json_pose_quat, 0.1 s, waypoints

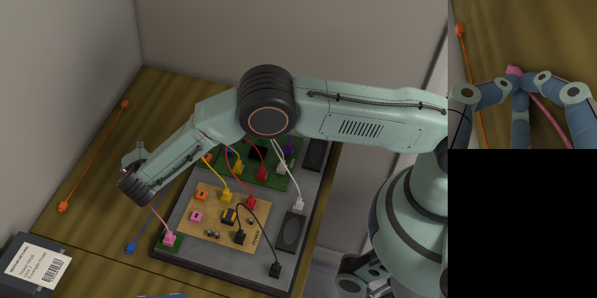R 668 14 833, 37 -69 -62, -21 59 -78, 3, tips 0 -11 147, 9 1 146, -8 2 147. Base. Camera 196 781 1907, 20 -61 -76, -95 -32 0
{"arm": {"position": [0.668, 0.014, 0.833], "rotation": [0.127, -0.176, 0.882, -0.417], "gripper": 0.003, "thumb": [0.000, -0.011, 0.147], "index": [0.009, 0.001, 0.146], "middle": [-0.008, 0.002, 0.147]}, "base": [0.000, 0.000, 0.000]}

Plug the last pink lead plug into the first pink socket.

{"arm": {"position": [0.669, 0.013, 0.829], "rotation": [0.132, -0.179, 0.881, -0.418], "gripper": 0.001, "thumb": [0.000, -0.011, 0.146], "index": [0.006, 0.003, 0.146], "middle": [-0.005, 0.003, 0.147]}, "base": [-0.001, 0.000, 0.000]}
